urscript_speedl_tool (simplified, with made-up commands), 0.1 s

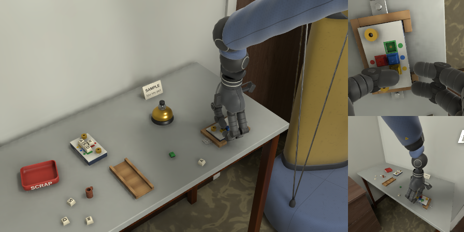R 160 885 994, -1 100 0, 43 1 -90, 17, tips 0 -21 159, 15 19 161, -15 19 160. Camera 919, 0 64 77, 100 0 0

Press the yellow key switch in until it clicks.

speedl(in_tool([0.003, -0.004, 0.016, 0.00, 0.00, 0.00]), a=5)
rq_move(226)
set_thumb([0.000, 0.000, 0.000])
set_index([0.000, 0.000, 0.000])
set_middle([0.000, 0.000, 0.000])
